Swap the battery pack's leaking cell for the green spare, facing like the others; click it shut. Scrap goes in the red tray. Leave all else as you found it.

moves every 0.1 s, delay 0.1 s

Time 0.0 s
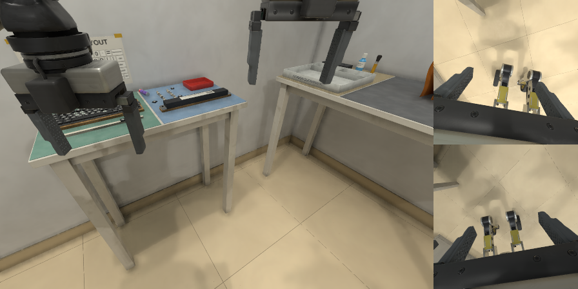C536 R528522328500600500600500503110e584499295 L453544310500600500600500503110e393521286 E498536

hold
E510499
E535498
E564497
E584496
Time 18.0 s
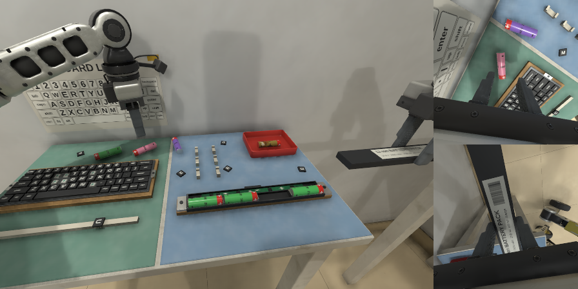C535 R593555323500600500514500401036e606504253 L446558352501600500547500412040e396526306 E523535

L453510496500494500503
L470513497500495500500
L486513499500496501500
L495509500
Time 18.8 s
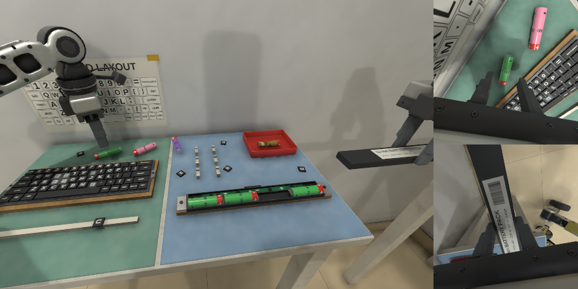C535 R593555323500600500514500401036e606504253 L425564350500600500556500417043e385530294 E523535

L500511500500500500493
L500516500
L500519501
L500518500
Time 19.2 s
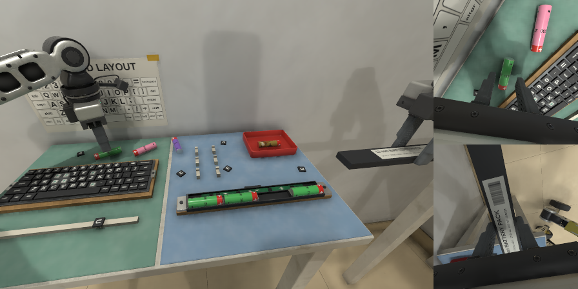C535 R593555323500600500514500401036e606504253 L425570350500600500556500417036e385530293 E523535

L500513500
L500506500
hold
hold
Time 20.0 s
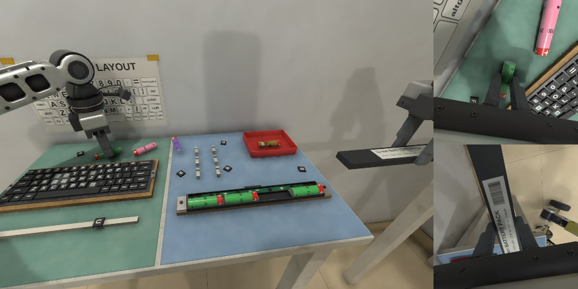C535 R593555323500600500514500401036e606504253 L425574350500600500556500417017e385531292 E523535

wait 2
L500493500500502500500
L502484499500506499500
L511473496500516499500
L520467493500527500500
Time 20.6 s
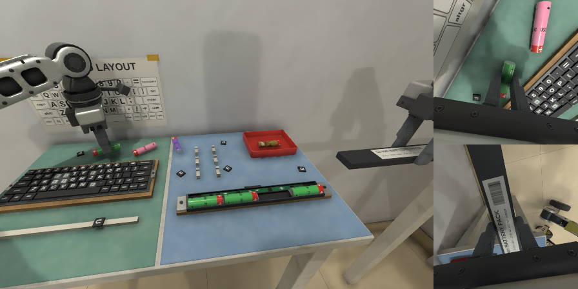C535 R593555323500600500514500401036e606504253 L426570350501600500549500413017e385531292 E523535

L527473491501536500500
L532484489501540499500e508493510
L538492486501542499500e509491511
L544496484501543499500
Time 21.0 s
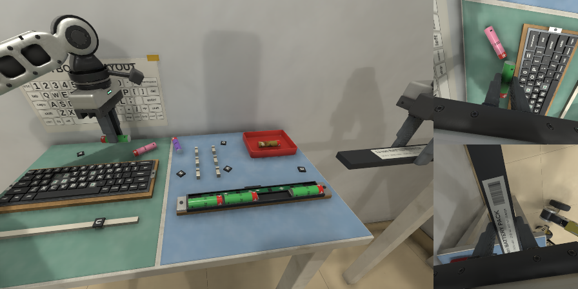C535 R593555323500600500514500401036e606504253 L439560346502600501496501400017e388529297 E523535

L547499483501542499500
L548500482501542499500
L549500482501543499500
L549500482501543499500
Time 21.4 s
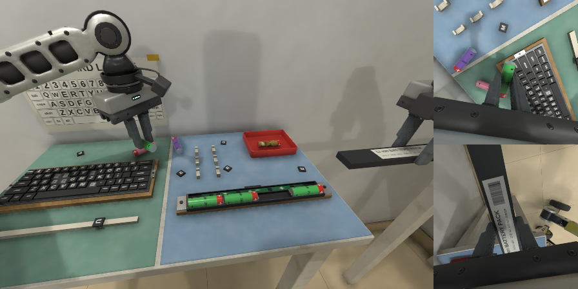C535 R593554323500600500514500401036e606504253 L459559338503600501436503423017e395525305 E523535

L549500482502542499500
L549500482502542499500
L549500482502542499500e535494522
L549500483503542499500e538492520
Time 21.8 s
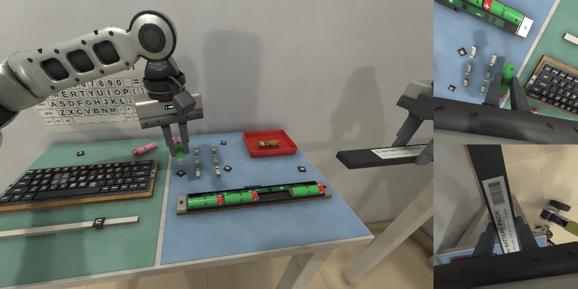C535 R593554323500600500514500401036e606504253 L481559330505600501402505479017e408524316 E523535

L549500483503542499500e540493518
L548500482503542499500
L548500482503542499500
L547500483503542499500
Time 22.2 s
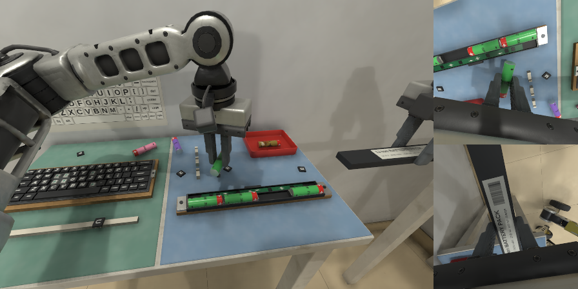C535 R593555323500600500514500401036e606504253 L503559322507600502409505542017e426521324 E523535

L543501485503542499500
L537503486503541499500e534502504
L531505488503536499500e527502502
L525507491503531499500e522504501
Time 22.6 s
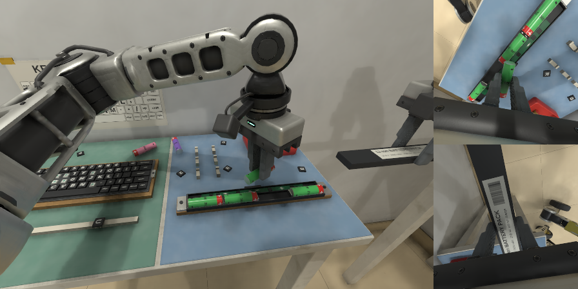C535 R593555323500600500514500401036e606504253 L521560316509600501452503588017e445521328 E523535

L517510494503526499500e516504500
L510512496502520499500
L505508498501512499500
hold
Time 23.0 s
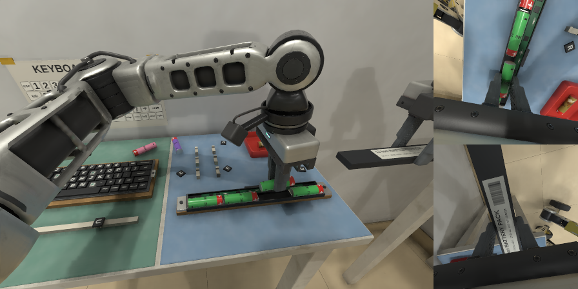C535 R593555323500600500514500401036e606504253 L528564313510599501485500599017e453523328 E523535

hold
hold
L499504500
L499508500500500501500
L499510500
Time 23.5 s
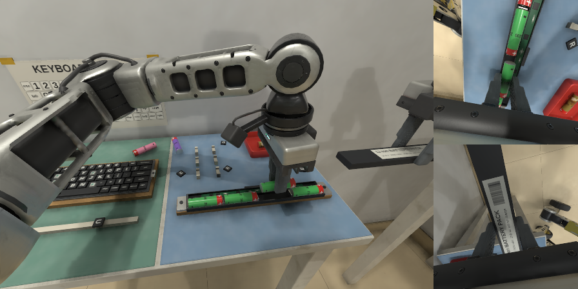C535 R593555323500600500514500401036e606504253 L528565313511599501487500599017e453524328 E523535

L499509500
L498506500
L498503500500500501500
L499503499500500503500
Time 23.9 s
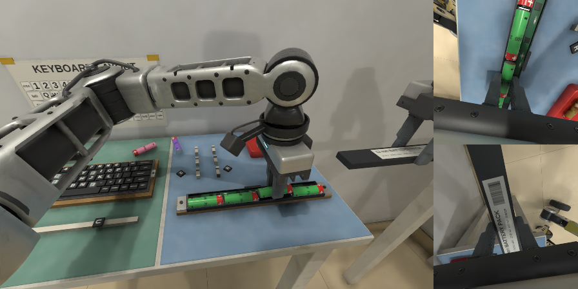C535 R593555323500600500514500401036e606504253 L527569313510599501487500599017e452526328 E523535

L499504499499500506500
L499504500499500507500
L499504500499500506500
L499503500500500504500
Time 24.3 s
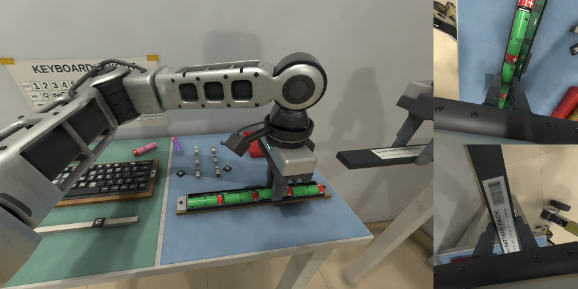C535 R593555323500600500514500401036e606504253 L527571313503600500487500599017e455526328 E523535

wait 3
L499500500500500500515
L499500500500500500511
hold
hold
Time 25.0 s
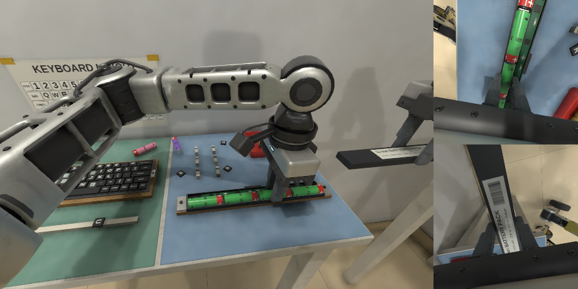C535 R593555323500600500514500401036e606504253 L527571313500600500487500599017e457526328 E523535

hold
hold
L500496500
L500489500
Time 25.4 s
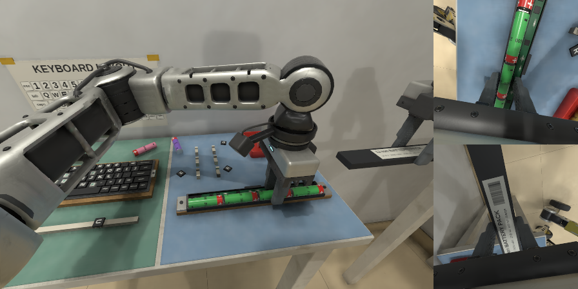C535 R593555323500600500514500401036e606504253 L527571313500600500487500599028e457526328 E523535

R496500500 L494480501500499500500
R489500499 L484471501500497500500
R476500497 L469470502500494500504
R462501495 L454477504500491500500e457488498
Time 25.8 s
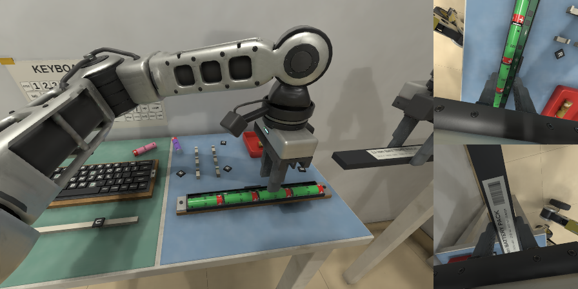C535 R590555323500600500514500401036e606503253 L522561313500600500484500599028e454522328 E523535

R451502494 L445485505499490500500
R445502493e486489510 L442490504499491500500
R442502493 L441493504500492501505
R441502493 L441494505500492501500
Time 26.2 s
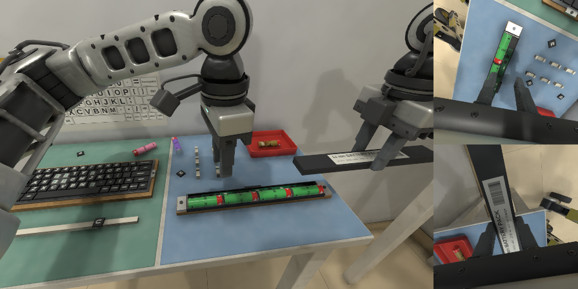C535 R568556320500600500514500401036e602500255 L498555315500600500470500595037e432520326 E523535

R441502493 L441494505499492501503
R442502493 L441494505499492501500
R442503493e470492517 L441494504500492501500
R443504493e467492517 L441494504500492500500
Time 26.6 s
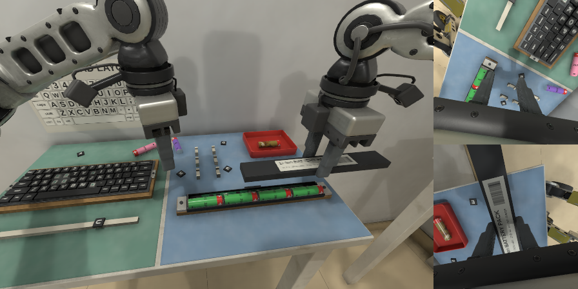C535 R542557317500600500514500401036e592497263 L472552317500600500459500591040e408523316 E523535

R451506493e471496515 L444494504500492500505
R462509495 L451494504500493501500
R473511497 L460495504500495501500e476503468
R484512498 L472497503500496501500e484499476
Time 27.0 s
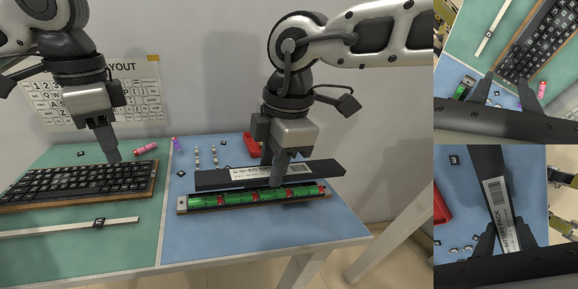C535 R522560314500600500514500401036e579495269 L449549319500600500449500586045e390526299 E523535

R492512499 L482498501e492498485
R497509500 L491499501500499501500e496498492
R499503500
hold
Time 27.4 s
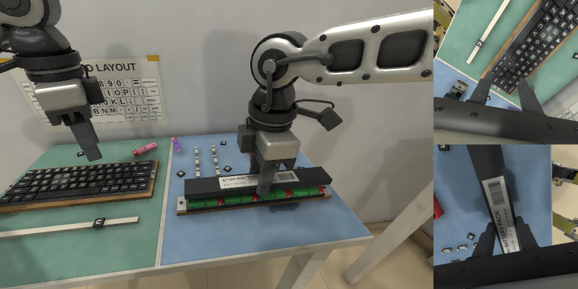C535 R519564314500600500514500401036e576497272 L442549319500600500446500584045e384526292 E523535

hold
R500505500
R500511500
R500513500
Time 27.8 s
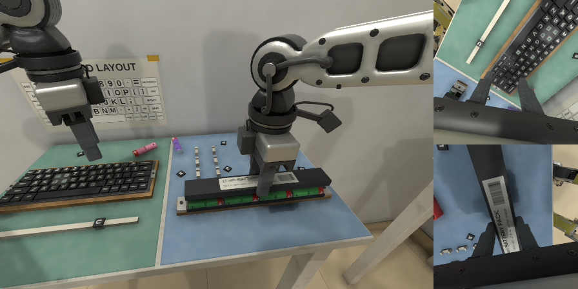C535 R519566314500600500514500401036e576497272 L442549319499600500446499584045e385526292 E523535

R500511500
R500509500
R501508500
R501508500
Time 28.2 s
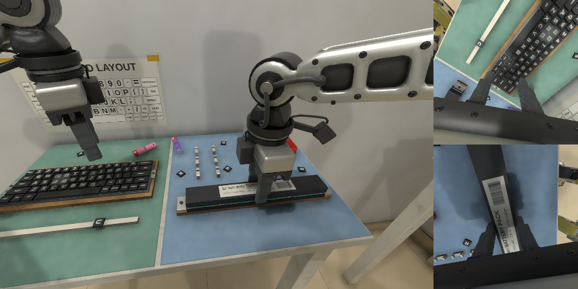C535 R519571314500600500514500401036e576499273 L442549319499600500446499584045e385526292 E523535

R500507500
R500510500
R500512500
hold
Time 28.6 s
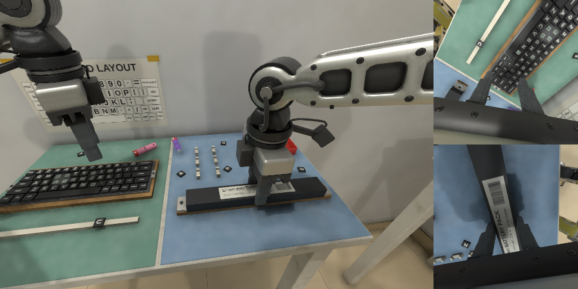C535 R519572314500600500514500401036e576500274 L442549320499600501446499584045e385526292 E523535

hold
R500509501
R500506501
R500503501
R500500501
R500499501
hold
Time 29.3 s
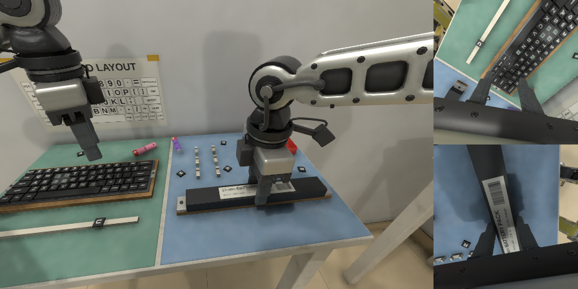C535 R519571314500600500514500401036e576500273 L442549319499600500446499584045e385526292 E523535

hold
R500499501500500500520
hold
R500499500
hold
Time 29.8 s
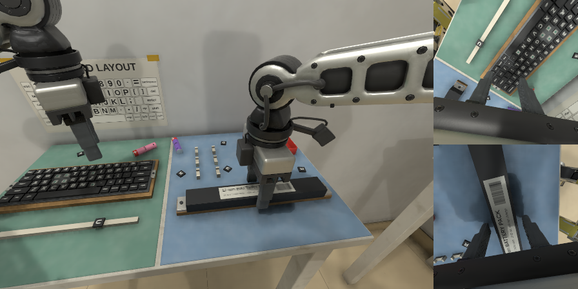C535 R519571314500600500514500401056e576500273 L442549319499600500446499584045e385526292 E523535

R500496500
R500489500
R502479499
R504469498
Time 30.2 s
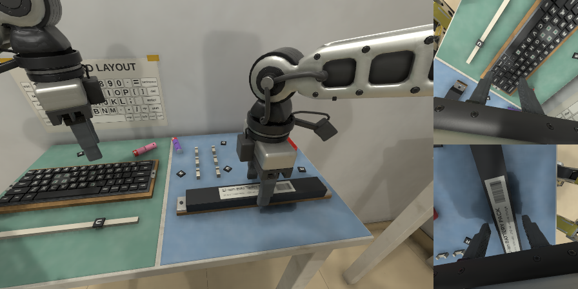C535 R519568314500600500514500401056e576499273 L442549319499600500446499584045e385526292 E523535

R509462495500500500514e506482486
R517460492e511481482
R518465491500500500517
R514477493
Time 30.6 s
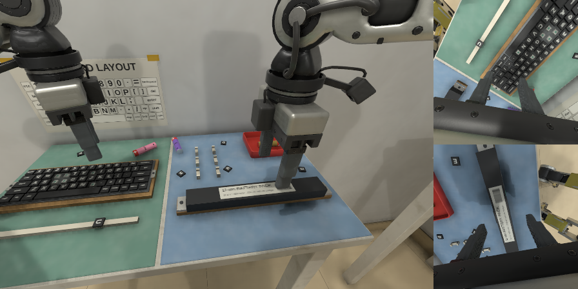C535 R524551312499600500514500401075e579492267 L442549319499600500446499584045e385526292 E523535

R507488496
R503495499
hold
hold
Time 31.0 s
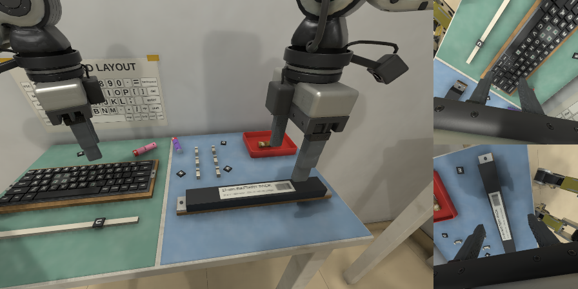C535 R527546310499600500514500401075e583489264 L442549319499600500446499584045e385526292 E523535

hold
hold
hold
hold
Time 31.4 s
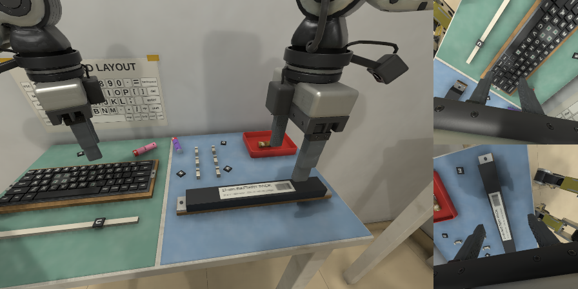C535 R527546310499600500514500401075e582490264 L442549319499600500446499584045e385526292 E523535

hold
hold
hold
hold
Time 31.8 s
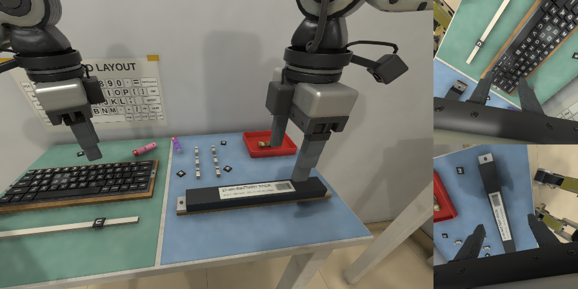C535 R527546310500600500514500401075e582490264 L442549319499600500446499584045e385526292 E523535

done
